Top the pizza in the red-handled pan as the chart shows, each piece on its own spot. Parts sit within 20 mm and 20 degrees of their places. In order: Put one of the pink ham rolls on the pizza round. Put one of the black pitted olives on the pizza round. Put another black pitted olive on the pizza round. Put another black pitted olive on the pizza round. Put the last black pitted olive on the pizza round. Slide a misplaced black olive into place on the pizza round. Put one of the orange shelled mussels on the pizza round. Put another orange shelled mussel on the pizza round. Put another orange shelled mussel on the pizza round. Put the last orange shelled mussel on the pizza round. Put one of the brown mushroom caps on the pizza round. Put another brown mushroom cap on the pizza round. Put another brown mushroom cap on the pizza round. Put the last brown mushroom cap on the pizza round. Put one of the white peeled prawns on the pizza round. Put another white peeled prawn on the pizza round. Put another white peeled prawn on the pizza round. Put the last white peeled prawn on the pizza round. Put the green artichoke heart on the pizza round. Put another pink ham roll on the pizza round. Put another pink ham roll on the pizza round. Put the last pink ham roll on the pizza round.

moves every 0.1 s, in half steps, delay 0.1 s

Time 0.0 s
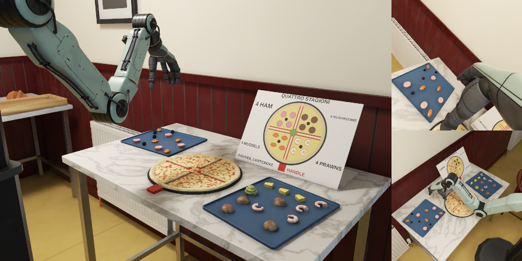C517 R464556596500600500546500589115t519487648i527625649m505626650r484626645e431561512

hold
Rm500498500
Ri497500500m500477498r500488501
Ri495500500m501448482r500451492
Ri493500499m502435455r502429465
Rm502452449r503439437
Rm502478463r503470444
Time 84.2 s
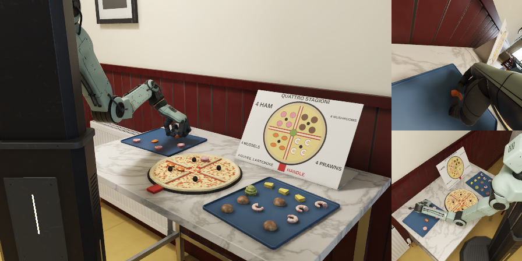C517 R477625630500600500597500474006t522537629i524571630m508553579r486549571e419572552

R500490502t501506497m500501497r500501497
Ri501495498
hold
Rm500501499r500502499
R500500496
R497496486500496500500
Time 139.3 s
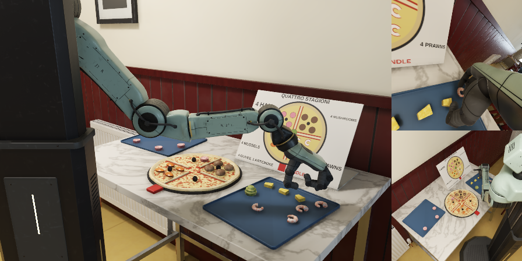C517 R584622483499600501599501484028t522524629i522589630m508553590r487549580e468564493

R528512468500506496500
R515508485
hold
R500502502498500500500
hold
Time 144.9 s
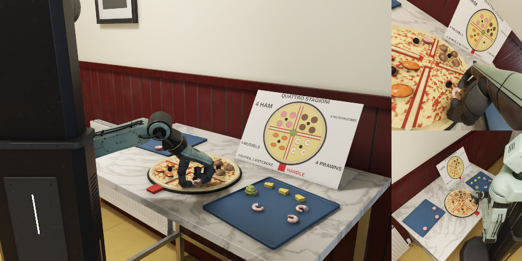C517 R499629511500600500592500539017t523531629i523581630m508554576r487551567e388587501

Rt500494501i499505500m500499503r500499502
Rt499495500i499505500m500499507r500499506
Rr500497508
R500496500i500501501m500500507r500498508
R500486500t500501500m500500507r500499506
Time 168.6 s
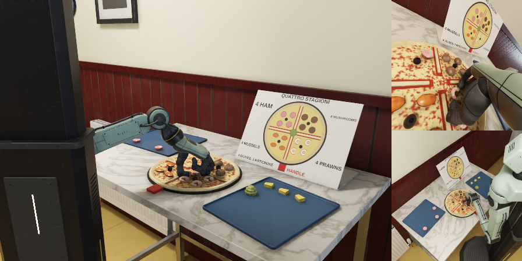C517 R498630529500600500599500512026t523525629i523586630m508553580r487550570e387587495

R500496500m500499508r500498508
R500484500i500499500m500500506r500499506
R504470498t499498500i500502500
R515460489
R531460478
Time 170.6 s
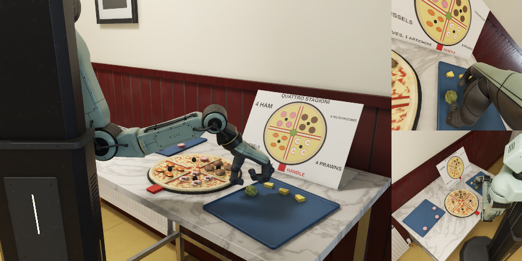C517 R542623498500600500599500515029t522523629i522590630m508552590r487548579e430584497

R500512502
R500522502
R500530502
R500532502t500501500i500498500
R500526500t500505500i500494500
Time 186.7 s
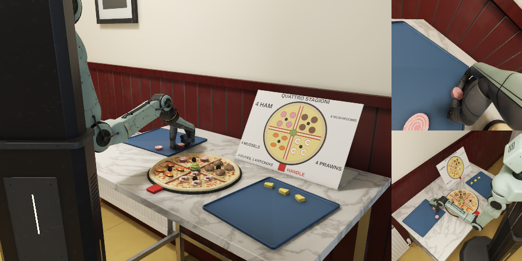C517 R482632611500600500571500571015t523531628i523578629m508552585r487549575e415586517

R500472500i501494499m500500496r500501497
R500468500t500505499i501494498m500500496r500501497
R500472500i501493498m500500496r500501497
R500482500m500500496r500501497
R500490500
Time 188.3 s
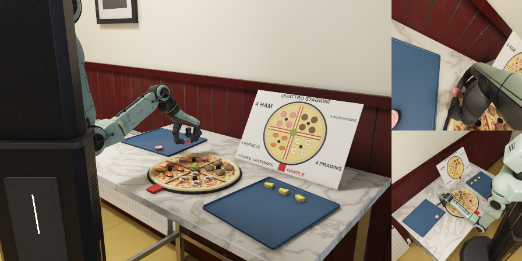C517 R491620588500600501594500534012t523534628i524576630m508554575r487552567e411587510

R523530439498536500500
R512538463498520498500
R505534482498510498500
R502522496t500502499i501496499
R500512500t500501500i500499500
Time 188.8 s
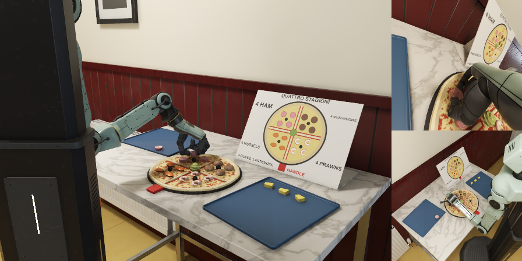C517 R496628573500600500600500505012t523534628i524576630m508554575r487552567e408587506

R500506502t500499500i500501500
hold
Rt500499499i500500499
Rt500499500i500500499
Rt500496500i500502499
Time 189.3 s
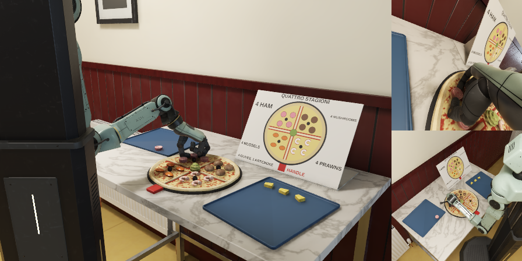C517 R496630574500600500600500505014t523533628i523578630m508554575r487552567e408587506

Rt500492500i499508500m500499504r500498504
Rt500492500i499509500m500498508r500497507
Rt499497500i499505500m500498509r500497509
R500496500t499501500m500499509r500499507
R500486500i500499500m500500506r500500505
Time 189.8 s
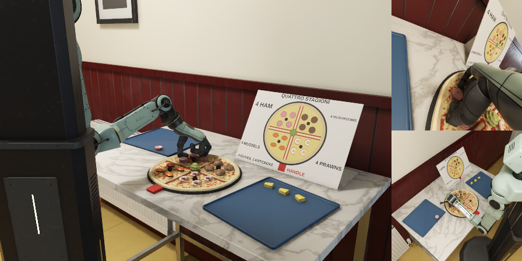C517 R496629574500600500600500505024t522526629i522586630m508552585r487549576e408587506

R500474500t500498500i500502500m500500504r500500503
R496460502r500500502
R488458509500502500500t500498500
R471472522500506500500m500500501r500500501
R450490537498510502500
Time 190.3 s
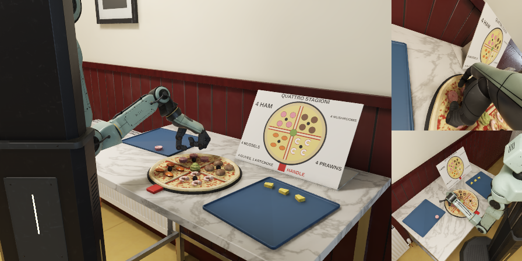C517 R494621575501600501600499504027t522524629i522588630m508552589r487549579e409587507

R427498556498512502500
R412502571500516500500
R404506577500518500500
R404510575500516502500
R412518569500516502500
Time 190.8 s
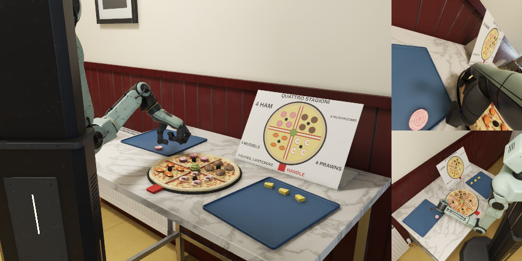C517 R472621592501600500599499490027t522524629i522588630m508552590r487549580e409587513

R427522556500514502500
R450518539500508502500
R471510524500504504500
R488506509
hold
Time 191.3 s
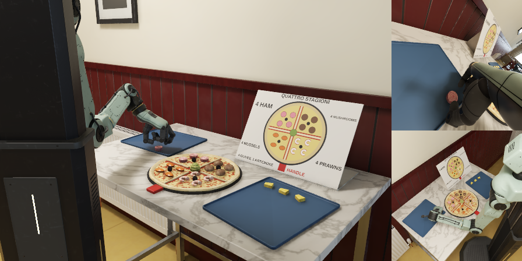C517 R457625603500600500598500481027t522524629i522588630m508552590r487549580e408585523

R500502500
R500502500500500500500
hold
hold
R500506500
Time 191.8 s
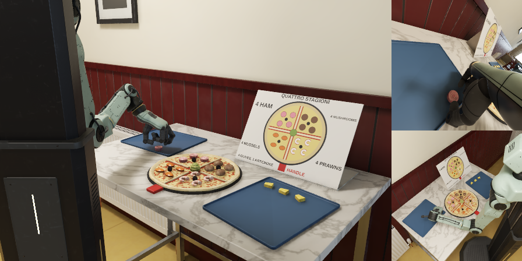C517 R457626603500600500598500481027t522524629i522588630m508552590r487549580e408585523

R498516500
R498522500
R500524500t500502500i500499500
R500520500t500505500i500495500
R500512500t500508500i501492500
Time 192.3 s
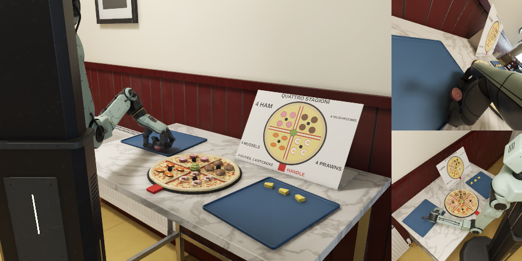C517 R457631603500600500598500481026t522525629i522588630m508552590r487549580e407585522

Rt500510500i501490501
Rt500503500i500500501
Rt500500499i500500499m500500499r500500499
Rt500501498i500498498m500499496r500500496
Rt501502499i501495498
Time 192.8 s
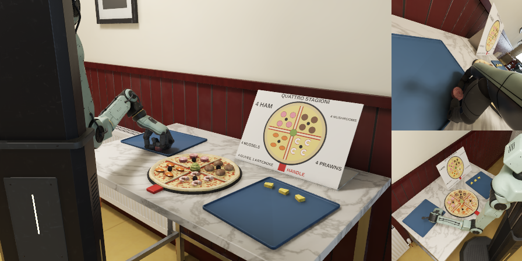C517 R457632603500600500598500481017t522531629i523582630m508552589r487549579e407585522

R500492500t501505499i501495499m500500496r500500496
R500482500t501505499i501495499m500500496r500500497
R500472500t500506498m500500496r500500497
R500468500t500505499m500500496r500500497
R500472500t500502500i500498500m500500496r500501497
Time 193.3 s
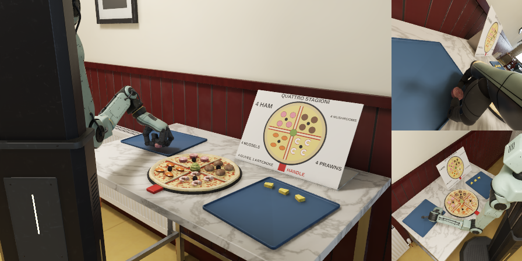C517 R457627603500600500598500481013t523533628i524579630m508551582r487549573e407585522

R500480502t500501500m500501497r500501497
Rm500502499r500502499
R500498500t500502499i500497499r500501500
Rm500501501
hold
R502498498
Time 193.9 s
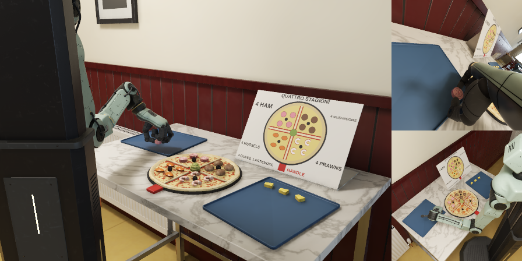C517 R457624603500600500598500481014t523533628i523579630m508553580r487551571e408585523

R507494490500498500500
R519490477500496500500
R538488456500494500500
R555486433500492500500t500502500m500499501r500499501
R568488418500488500500
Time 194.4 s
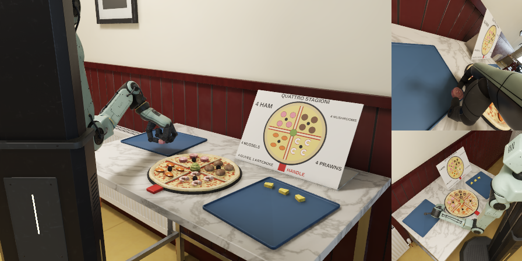C517 R465621594500600500599500485013t523533628i523579630m508553580r487550571e408586516

R575494408500486498500i501496499m499500500
R577500406500486498500t500503499m500501498r500501498
R575500408500488498500t500504498i501495498m500501497
R571500412500488498500t500505498m500501497r500501497
R568500416500488498500r500501498
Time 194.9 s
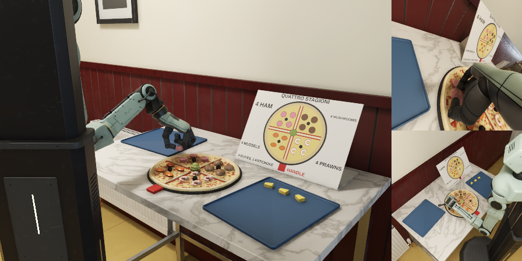C517 R484620571499600500600501497013t522534628i524578630m508554578r487551570e405588503

R558506427500490498500t500506498i500495498m500500498
R547514443500492498500r500501499
R530526464
R515538483498498498500
R506536496
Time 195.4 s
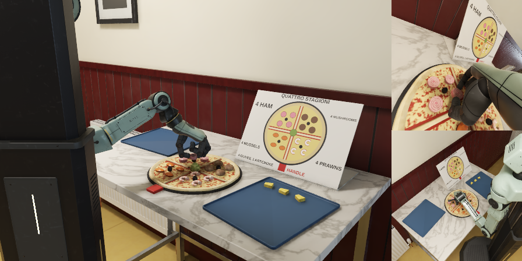C517 R496624556499600501600501505012t522535628i523578630m508554576r487552568e401588499

R500524500t501504499i501495499
R498514500t500502500i500498500
R500508500t500499500i500501500
hold
Ri500501500
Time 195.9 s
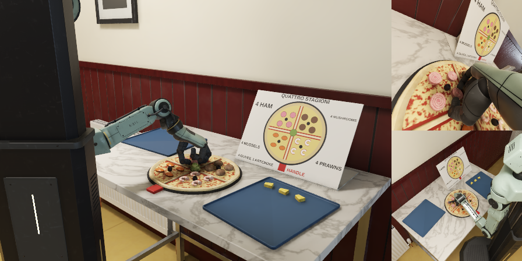C517 R497629556500600500600500505013t522534628i523578630m508554576r487552568e400588498

Rt500499500i500501500
Rt500498500i500502500
Rt500493500i499506500m500499502r500499502
Rt500493500i499507500m500499507r500498506
Rt500496500i499505500r500497508
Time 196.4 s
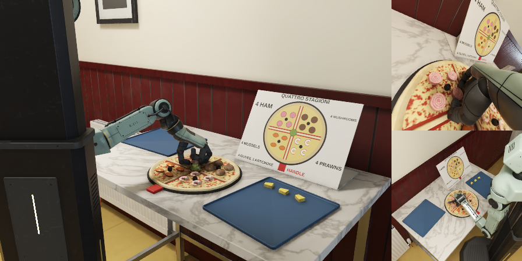C517 R497630556500600500600500505021t522528628i523584630m508553578r487551570e400588498

R500498500i500501500m500500507r500498508
R500488500m500500507r500499506
R498474500t500497500i500502500m500500506
R496452498t499493504i499506504r500500502
R492432496t496491510i498507508m500500502
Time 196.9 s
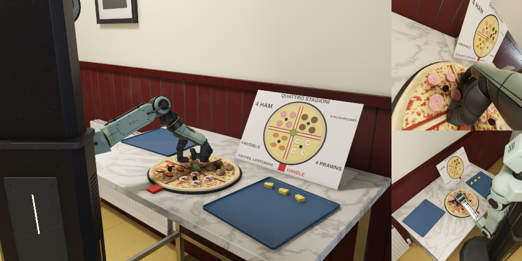C517 R496626555500600500600500505025t522526628i522587630m508552588r487549579e400588498

R477416487t496490515i497511514
R461408476500500500500t498492515i498510516
R446414467t501490511i499507511
R442428465t502493506i500506505
R457450474t502495502
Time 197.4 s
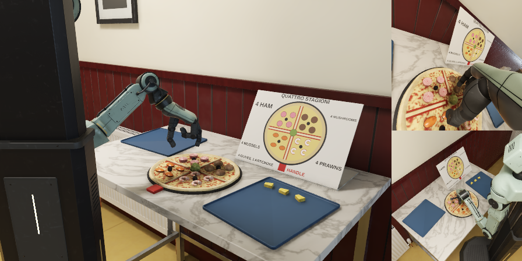C517 R487603550501600501600499505048t519510648i519602650m508552590r487549579e399588497

R473470485t500498500
R488488493
R498498498
hold
hold
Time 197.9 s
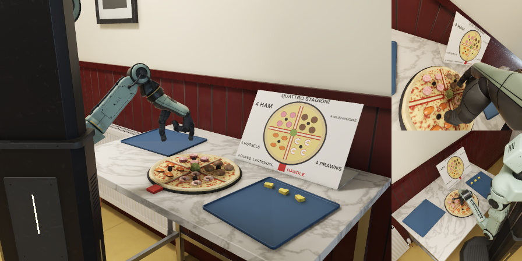C517 R482597547500600500600500505053t520507648i519605650m508552590r487549579e396587495

hold
hold
hold
hold
hold
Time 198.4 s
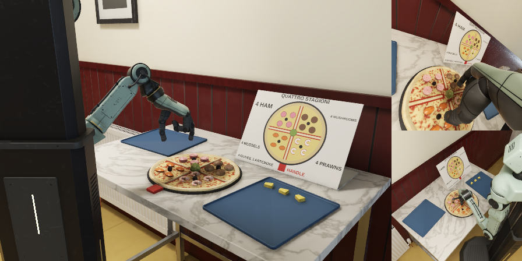C517 R482597547500600500600500505053t520507648i519605650m508552590r487549579e397588495

hold
hold
hold
hold
hold
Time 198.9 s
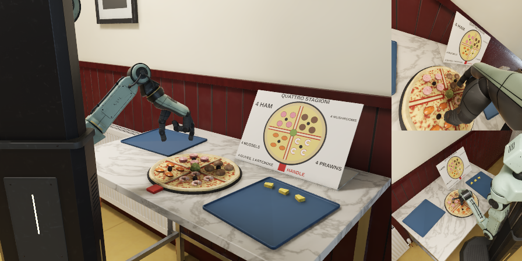C517 R482597547500600500600500505053t520507648i519605650m508552590r487549579e397588495

done
